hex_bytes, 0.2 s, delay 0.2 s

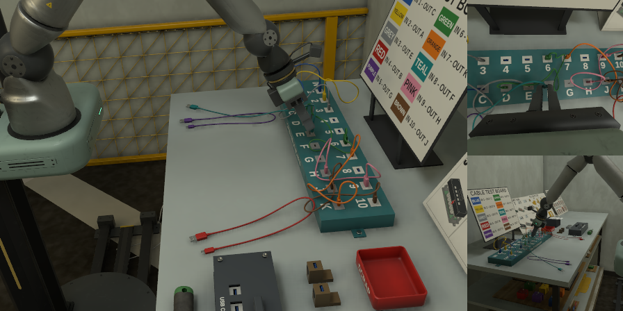R 138 573 980, 45 89 -9, 8 -14 -99, 10. Camera 656, -3 55 83, 100 5 0

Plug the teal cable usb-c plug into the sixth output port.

7E882B855800800800FFF
